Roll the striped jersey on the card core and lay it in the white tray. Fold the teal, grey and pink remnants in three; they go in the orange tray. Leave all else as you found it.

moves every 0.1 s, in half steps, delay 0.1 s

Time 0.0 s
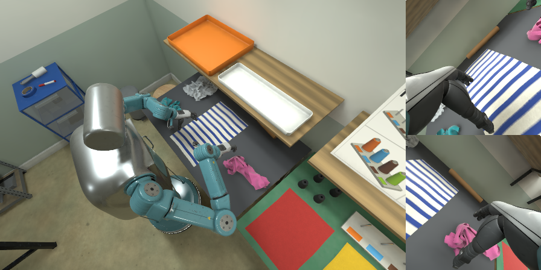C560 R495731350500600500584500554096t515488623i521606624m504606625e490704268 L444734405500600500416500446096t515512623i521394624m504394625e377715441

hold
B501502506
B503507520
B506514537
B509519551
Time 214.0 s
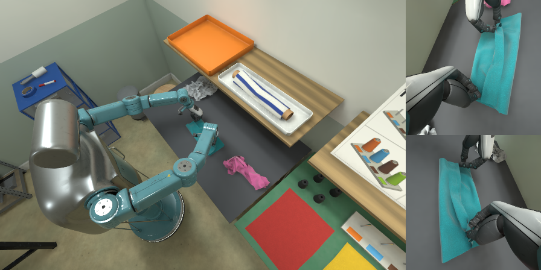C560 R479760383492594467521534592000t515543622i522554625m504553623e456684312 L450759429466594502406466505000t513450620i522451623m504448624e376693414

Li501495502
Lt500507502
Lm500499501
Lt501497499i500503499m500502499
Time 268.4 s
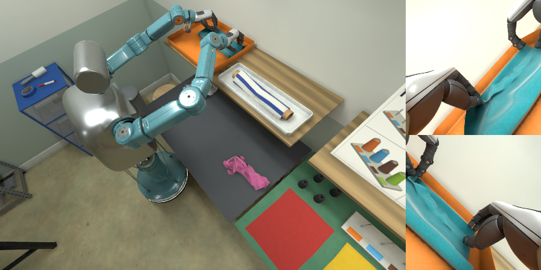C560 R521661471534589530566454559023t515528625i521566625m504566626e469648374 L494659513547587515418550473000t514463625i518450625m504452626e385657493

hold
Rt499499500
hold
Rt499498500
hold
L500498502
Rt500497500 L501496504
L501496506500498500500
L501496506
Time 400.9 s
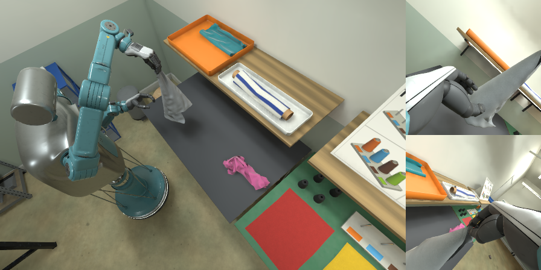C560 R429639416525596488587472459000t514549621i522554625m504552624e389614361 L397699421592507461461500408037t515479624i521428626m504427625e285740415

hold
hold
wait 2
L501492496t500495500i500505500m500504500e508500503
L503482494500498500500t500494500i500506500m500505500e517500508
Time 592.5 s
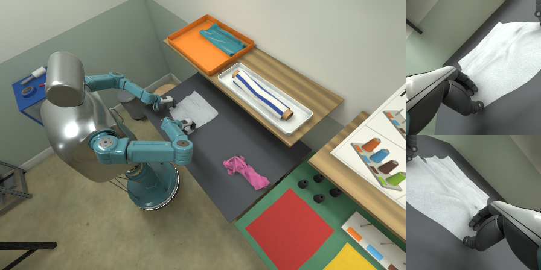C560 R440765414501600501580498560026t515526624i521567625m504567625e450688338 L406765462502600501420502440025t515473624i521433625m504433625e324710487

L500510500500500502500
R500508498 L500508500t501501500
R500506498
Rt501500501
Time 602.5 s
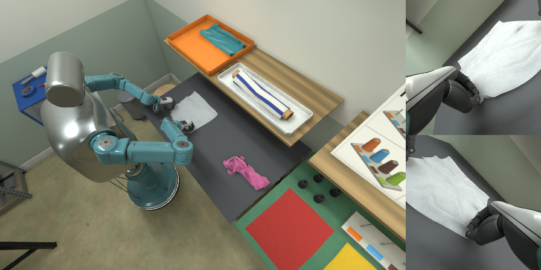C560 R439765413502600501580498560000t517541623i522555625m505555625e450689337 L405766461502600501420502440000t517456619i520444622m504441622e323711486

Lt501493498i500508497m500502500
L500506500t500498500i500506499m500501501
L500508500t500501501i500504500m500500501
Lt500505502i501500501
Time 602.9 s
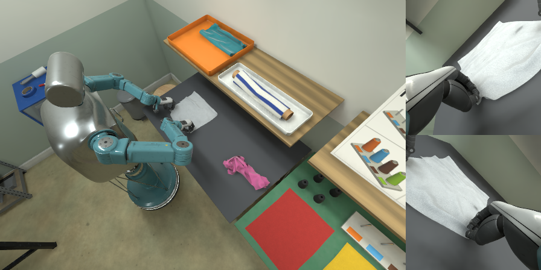C560 R439765413502600501580498560000t517541623i522555625m505555625e450689337 L405766461502600502420503440000t516454619i520446622m504443623e323711486

L498508500t500505502i501498501m500499501
Lt500505503i500497502m500498502
Lt500504502i500497502
Lt500506502i500495502m500497502
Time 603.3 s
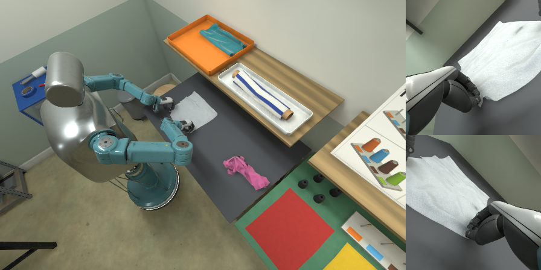C560 R439765413502600501580498559000t517541623i522555625m505555625e450689337 L405765461503600502420503440000t515459622i521447623m504443624e323711486

L498508500t500507502i501494502
L496508499i501493502
Lt500502501i500498501m500499501
Lt501493498i500504499m500502500
L498508500t502484494i499510496m500505498
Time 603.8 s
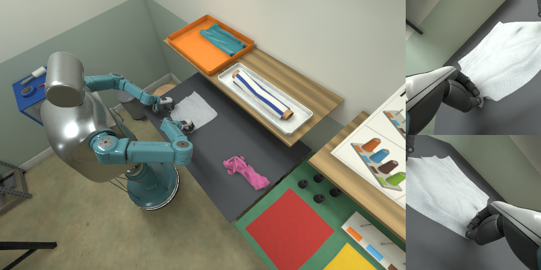C560 R439765413502600501580498559000t517541623i522555625m505555625e450689337 L405765460503600502420503440003t516461623i521445624m504442624e323711486

Lt502481492i499512495m500507497
L496508497t503478490i499515493m500507497
Lt503477489i499516493m500506498
Lt503476488i499517492
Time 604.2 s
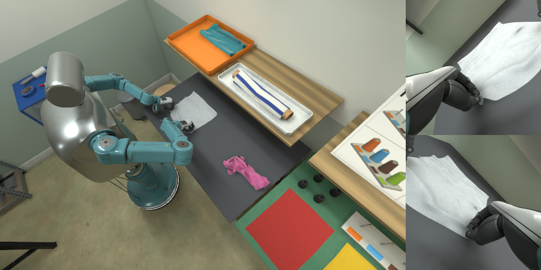C560 R439765413502600501580498560000t517541623i522555625m505555625e450689337 L405765460503600502420503440000t516457622i520445624m504448622e323711486

L496508499i500518492m500503499
Lt505476488i502519492m501503499
hold
Lt506475488
L496508501i503519491
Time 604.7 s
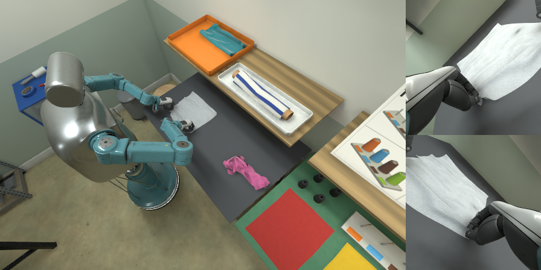C560 R439765413502600501580498560000t517541623i522555625m505555625e450689337 L405765460503600502420503440000t513457622i517445624m505451621e323712486

Li502520491m500503499
Li502520491
Lt505475487
Lm500504499
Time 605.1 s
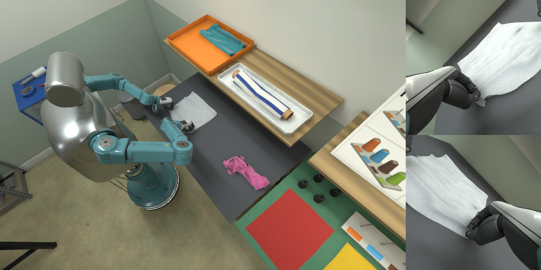C560 R439765413501600501580498560000t517541623i522555625m505555625e450689337 L405765460503600502420503440000t514451620i521450623m505450622e323712486

Lt504481490m500505498
hold
R498504500 L498504498
L498502498t505480489i498516492
hold
hold
R500500500500500500500 L500500500
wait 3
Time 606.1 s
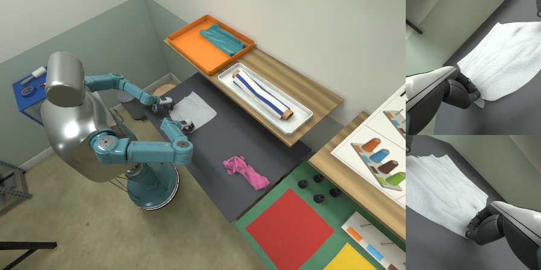C560 R439765413501600501580498560000t517541623i522555625m505555624e450689337 L405765460502600501420502440000t513451620i521449624m504450623e323711486

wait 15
L500500500
L500498500t504488494i499511495m501502499
L500496500t503506501i500497500m500491502
L500494500t502511503i500495501m500494502
L500492500t501518504i500489501m500489502
L498492500t502521504i500485501m500488501
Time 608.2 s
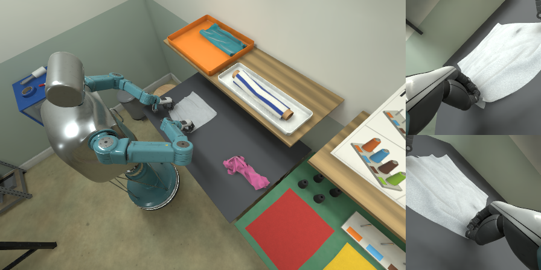C560 R439765413501600501580498560000t517541623i522555625m505555624e450689337 L405764460502600501420502440002t515460623i521444625m504442625e323711486

L498492500t500517502i500486501m500487501
L498492498500500498500
L498492498
L499494496
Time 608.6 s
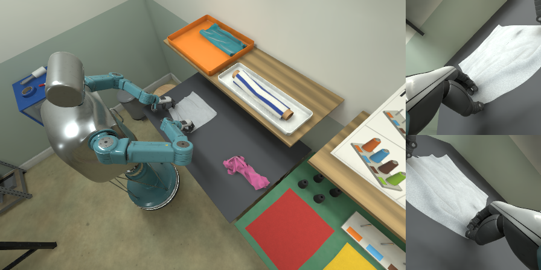C560 R439765413501600501580498560000t517541623i522555625m505555624e450689337 L404762460503600502420503440031t515476625i521430626m504430626e323711487

L499496496
hold
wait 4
L500498500
hold
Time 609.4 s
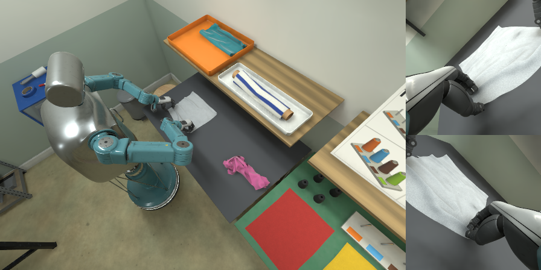C560 R439765413501600501580498560000t517541623i522555625m505555624e450689337 L404762459503600502420503440032t515477625i521430626m504430626e323711487

L500500500
hold
hold
hold
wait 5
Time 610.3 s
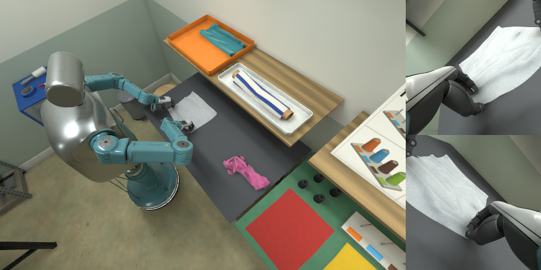C560 R439765413501600501580498560000t517542623i522555625m505552623e450689337 L404762459503600502420503440032t515477625i521430626m504430626e323711487

Rm500494497
Lt500499500i500501500m500501500
L502500502502500498500t500501500i500499500m500499500
Rt502527486 L505500505
L509500505
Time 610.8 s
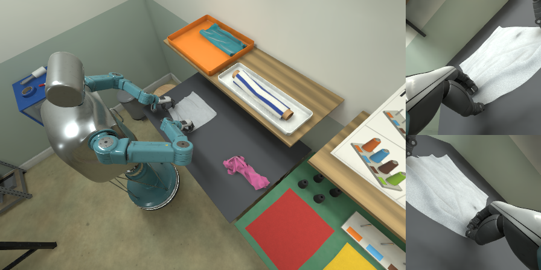C560 R439765413501600501580498560000t517542623i522555625m504551623e450689337 L404762460503600503420504440033t515477625i521429626m504429626e323711487

L511500508
L511502508
L511504508
L509506505
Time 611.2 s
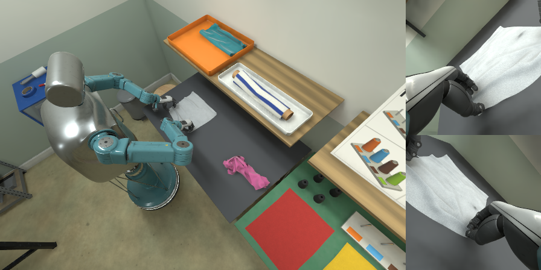C560 R439765413501600501580498560000t517542623i522555625m504551623e450689337 L407762461503600503420504440034t515478625i521429626m504429626e324711486

L505510505
L502512502
L500510500
L500506500
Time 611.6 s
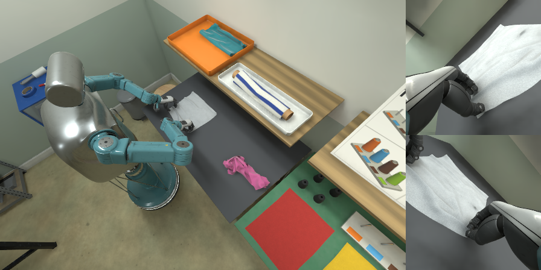C560 R439765413501600501580498560000t517542623i522555625m504551623e450689337 L407764462503600503420504440034t515478625i521429626m504429626e324711486

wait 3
L500504500
L502508500
L500510500502500500500
hold
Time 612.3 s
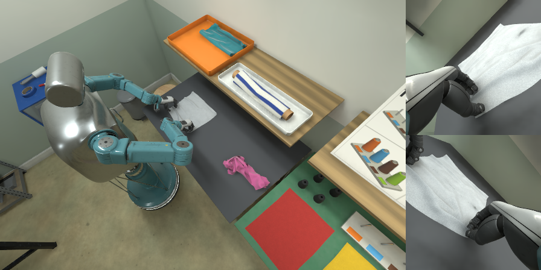C560 R439765413501600501580498560000t517542623i522555625m504551623e450689337 L408765462504600503420504440034t514478625i521429626m504429626e324712486

Lt501499500
Lt502499500
L500508502
L500506502
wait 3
L500506500500500500500
L500508500
Lt502499500
L500506500500500500500t501499500i500502500m500501500
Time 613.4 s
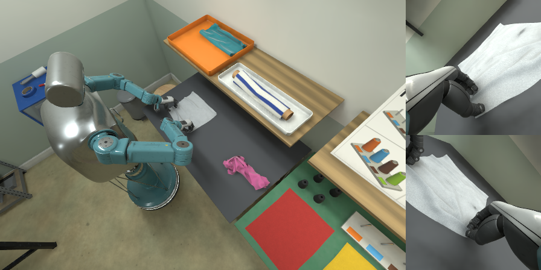C560 R439765413501600501580498560000t517542623i522555625m504551623e450689337 L408765462503600503420504440034t515478624i521429626m504429626e324712486

Lt501494499i499505499m500502499
Lt501487498i499509498m500505499
Lt502477494i499514496m500508498
L500506500t503469490i500518494m500510497
L500504500t502480493i500513496m500508498
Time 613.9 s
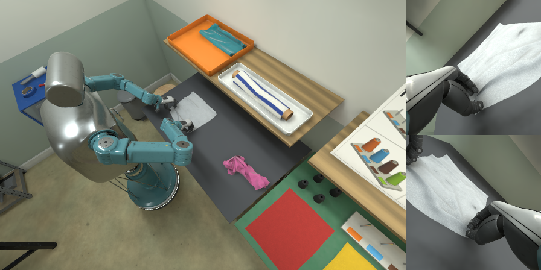C560 R439765413501600501580498560000t517542623i522555625m504550623e450689337 L408765462503600503420504440009t516463621i520441623m504435624e324712485

L500504500t501496500i500504500m500504500
L500506500t500503502i500501501m500500502
Lt499507503i500498502m500498502
L498508500i500498501m500499501
Lt499506502i500498501m500499501
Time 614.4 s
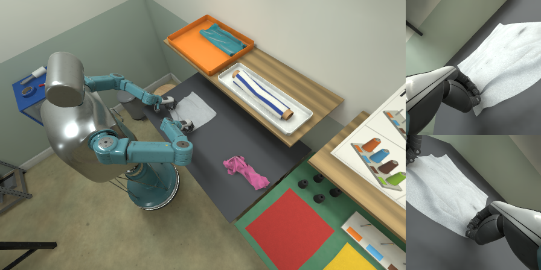C560 R439765413501600501580498560000t517542623i522555625m504550623e450689337 L408765462504600503420505440003t516460622i521444624m504440624e324712485

Lt499507502i500496501m500498501
Lt499510502i500493501m500495501
L498508500t499512503i500491502m500494502
Lt499512503i500491502
Lt499513503i500493502m500495502
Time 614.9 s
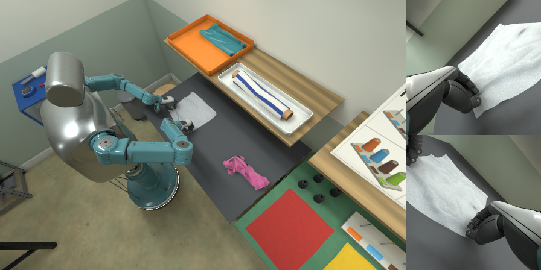C560 R439765413501600501580498560000t517542623i522555625m504550623e450689337 L408765462504600503420505440011t515464623i521437625m504437625e324712485

Lt499514503i501494501m500496501
L496508499t499514503m500496501
Li501498500m500499500
Li500502500m500501500
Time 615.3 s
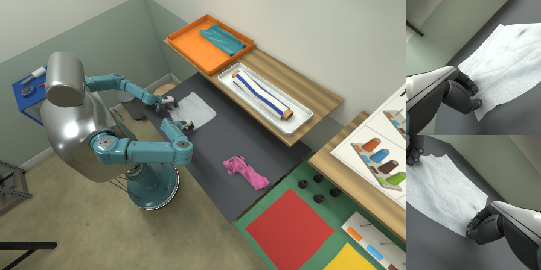C560 R439765413501600501580498560000t517542623i522555625m504550623e450689337 L408765462504600503420505440020t515467624i522432626m504433626e325712485

Lt500505502i499504500m500504500
Lt500496499i499505499m500503499
L494510499500500502500t502483494i499512496m500507497
L496508499t503473489i499518493m500510496
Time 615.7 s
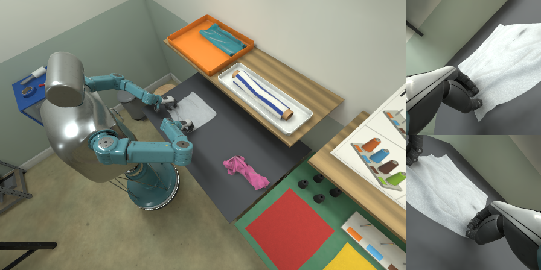C560 R439765413501600501580498560000t517542623i522555625m504550623e450689337 L408765461503600502420504440011t515464623i521439624m504437625e324712485

Lt503475489
L500504500t502481491i500512495
Lt502481491i500513495m500504499
L500506502t502482492
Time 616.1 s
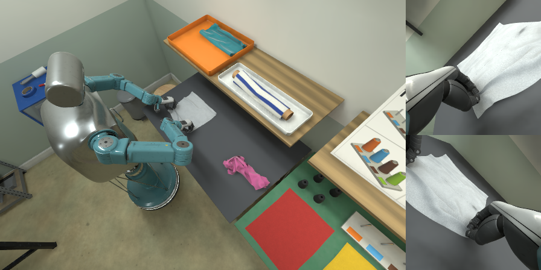C560 R439765413501600501580498560000t517542623i522555625m504550623e450689337 L408766462503600503420504440000t516455621i521442623m504444623e324712485

Lt502484493i499512496
L500508500t501489496i499509498m501502500
Lt501487495i499510497m501502499
Lt501485494i500511496m500503499
L500508502t502481492i500514495m500505498
Lt502478489i499516493m500506497
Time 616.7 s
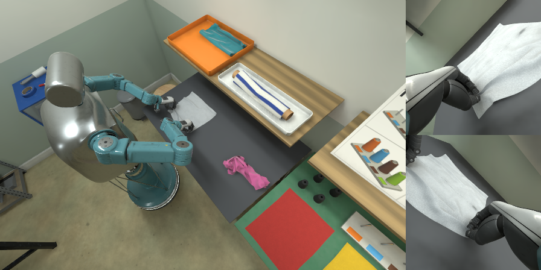C560 R439765413501600501580498560000t517542623i522555625m504550623e450689337 L408765462504600503420505440000t517456622i521443624m504445623e324712485

L500506500t502477488i499517493
Lm500506497
hold
Lt502477488
hold
L500508498
Lt501476488i497517493
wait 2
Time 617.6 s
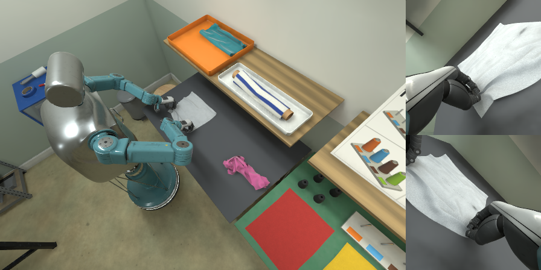C560 R439765413501600501580498560000t517542623i522555625m504550623e450689337 L408765462504600503420505440000t517456622i522443624m504446623e324712485

Li498518492
hold
L500500500500500500500
L500502502t502481491i499515494m501503499
L500504502500500502500t500496498i499505498m500496501
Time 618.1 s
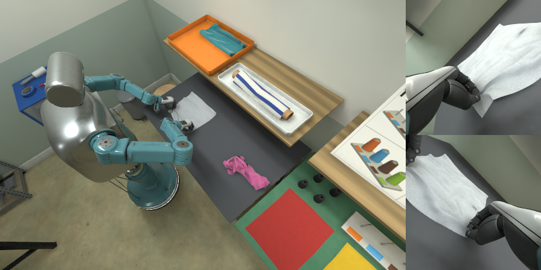C560 R439765413501600501580498560000t517542623i522555625m504550623e450689337 L408765462504600503420505440000t517455622i521442624m504446623e324712485

Lt499513502i500494501m500489502
L498500500t498518502i500491501m500487502
L496496499t499519502i500489501
L496494497t499516502i500491501
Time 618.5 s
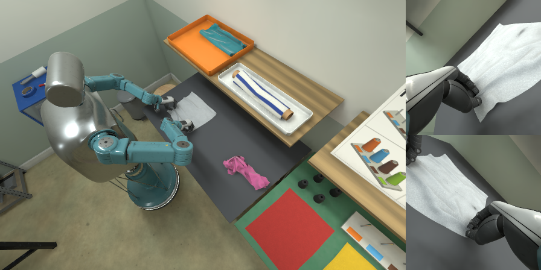C560 R439765413501600501580498560000t517542623i522555625m504550623e450689337 L407765462503600503420504440020t515469624i521434625m504434625e324712485

L497494496t499511501i500497500m500499500
L495494493t500502500i500501500
L491494493t500497500
L491496493
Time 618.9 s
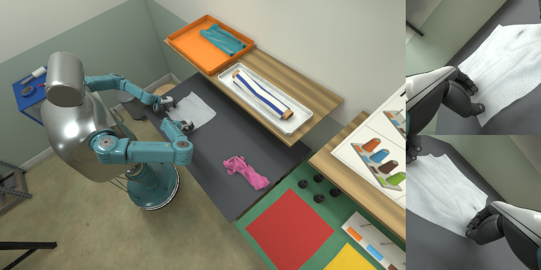C560 R439765413501600501580498560000t517542623i522555625m504550623e450689337 L406764460503600503420504440029t515477624i521432625m504433625e324712486

L493498493t500497500
L495498495
L496498497500498500500
L498500500
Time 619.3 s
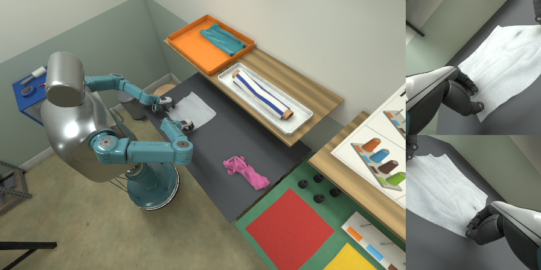C560 R439765413501600501580498560000t517542623i522555625m504550623e450689337 L405763459503600503420504440027t515474624i521433625m504433625e323712485

hold
hold
L496500497
L493500493
L491500491498502500500
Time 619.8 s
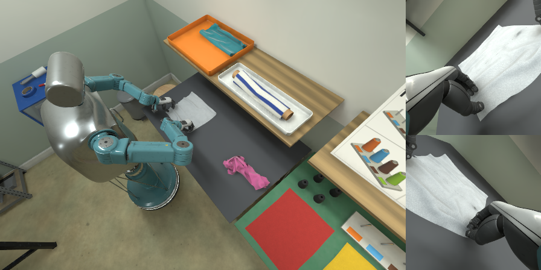C560 R439765413501600501580498560000t517542623i522555625m504550623e450689337 L404763459503600503420504440026t515474624i521433625m504433625e323713485

L491502493
L491504495
L493504495500500502500
L496506497
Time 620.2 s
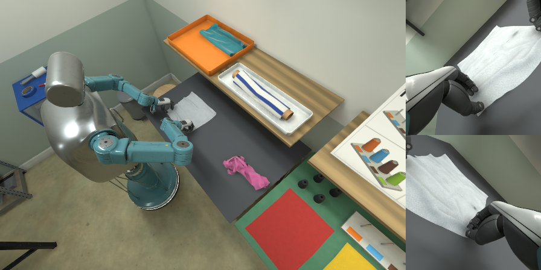C560 R439765413501600501580498560000t517542623i522555625m504550623e450689337 L402764457503600502420503440026t515474624i521433625m504433625e322713485

L500508498
L500506500
hold
hold
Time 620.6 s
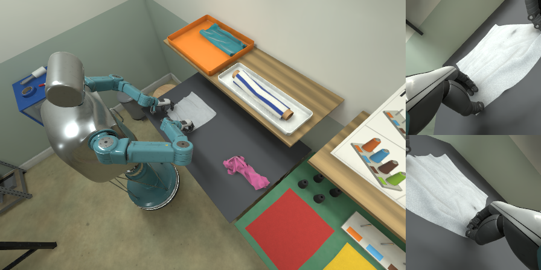C560 R439765413501600501580498560000t517542623i522555625m504550623e450689337 L402765457502600502420503440026t515474624i521433625m504433625e321713485

hold
L500502500
L500508500
L500510500
L500512500
L500510502
Lt501499500
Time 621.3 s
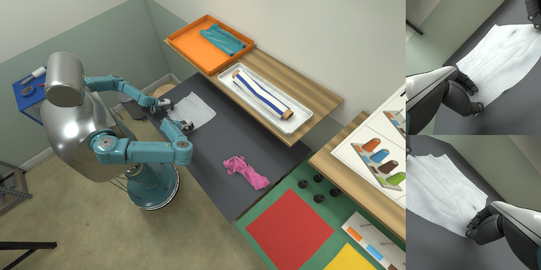C560 R439765413501600501580498560000t517542623i522555625m504550623e450689337 L402765457502600501420503440027t514474624i521433625m504433625e322714485

L500508502t502499500
hold
L498506500t501495499i500503499m500501499
L496506499502500498500t502483496i500511497m500505498
L496506499t503472491i499518494m500509497
L498506500503500496500t504471489i499517494m500510497
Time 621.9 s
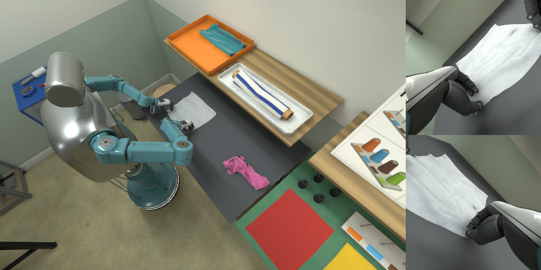C560 R439765413501600501580498560000t517542623i522555625m504550623e450689337 L402765457503600502420503440005t516460621i521443622m504437623e321714485

L498504498i499512496m500508498
L494504497i500510497m500506499
L494506497502500498500t502488495i500512496m500505499
L494508497t503488495i500514495
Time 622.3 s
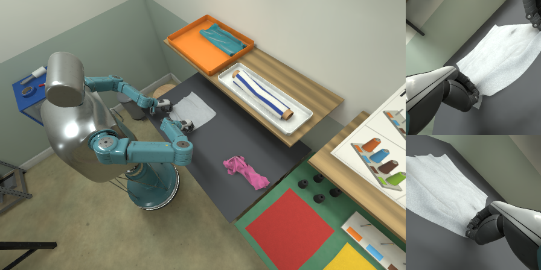C560 R439765413501600501580498560000t517542623i522555625m504550623e450689337 L402766457505600504420506440000t515452618i521445623m504445622e320714484

L495508495t500514506i500494503m500494504
L500500500500500500500t500515506i500493503
Li500492503
Li500493502
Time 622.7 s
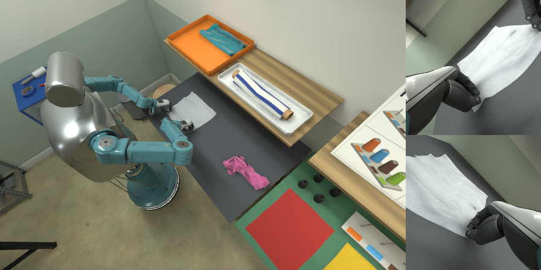C560 R439765413501600501580498560000t517542623i522555625m504550623e450689337 L401765457506600504420507440007t515462623i521440626m504440625e320714484

Lt500506502i500496501
Lt500507502
L500506500500500500500
L500504500507500493500t499508502i500500499
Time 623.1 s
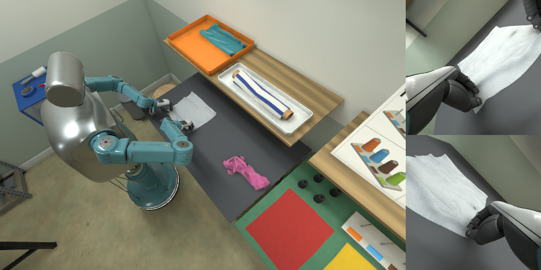C560 R439765413501600501580498560000t517542623i522555625m504550623e450689337 L402765457506600504420507440010t515464624i521437626m504440626e320714484

L498502500512500485500t500511502i500500499m500497500
L498504500512500483500t500511501
L500504500510500485500t499511501
L502504502507500493500t499514500i500496500m500495500
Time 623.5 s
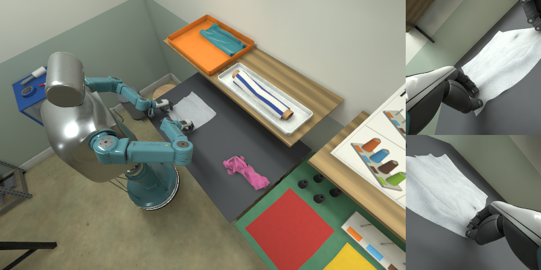C560 R439765413501600501580498560000t517542623i522555625m504550623e450689337 L402764457517598512422521441017t515469624i521437625m504437626e318716483

L505504505t499512501i500497500m500497500
L507504505497500504500t499517500i500493500m500493500
L507506505495500507500t499512501i500497500m500497500
L507508507495500509500t500517500i500492500m500492500
